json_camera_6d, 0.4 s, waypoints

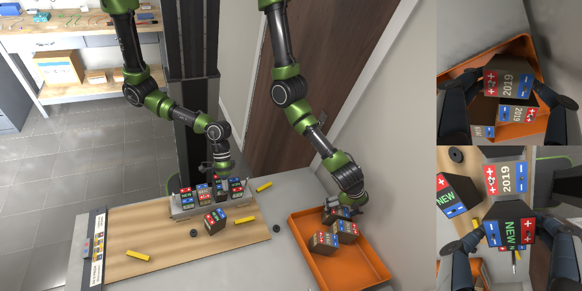R 9 152 891, -5 67 74, -27 -72 63, 63, tips 0 -39 145, 12 41 147, -12 41 147. L 477 265 891, -5 68 73, 97 22 -13, 63, tips 0 38 145, 12 -41 147, -12 -42 147. Base. Camera 901, 4 -68 -73
{"right": {"position": [0.009, 0.152, 0.891], "rotation": [-0.960, 0.170, -0.222, -0.275, -0.722, 0.635], "gripper": 0.063, "thumb": [0.000, -0.039, 0.145], "index": [0.012, 0.041, 0.147], "middle": [-0.012, 0.041, 0.147]}, "left": {"position": [0.477, 0.265, 0.891], "rotation": [0.248, -0.697, 0.673, 0.967, 0.216, -0.133], "gripper": 0.063, "thumb": [0.000, 0.038, 0.145], "index": [0.012, -0.041, 0.147], "middle": [-0.012, -0.042, 0.147]}, "base": [0.000, 0.000, 0.000]}

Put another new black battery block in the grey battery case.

{"right": {"position": [0.008, 0.163, 0.904], "rotation": [-0.960, 0.170, -0.223, -0.275, -0.722, 0.635], "gripper": 0.048, "thumb": [0.000, 0.006, 0.126], "index": [0.012, 0.002, 0.136], "middle": [-0.012, 0.002, 0.136]}, "left": {"position": [0.476, 0.266, 0.895], "rotation": [0.248, -0.697, 0.673, 0.968, 0.212, -0.137], "gripper": 0.048, "thumb": [0.000, -0.006, 0.127], "index": [0.012, -0.003, 0.136], "middle": [-0.012, -0.002, 0.136]}, "base": [0.000, 0.000, 0.000]}
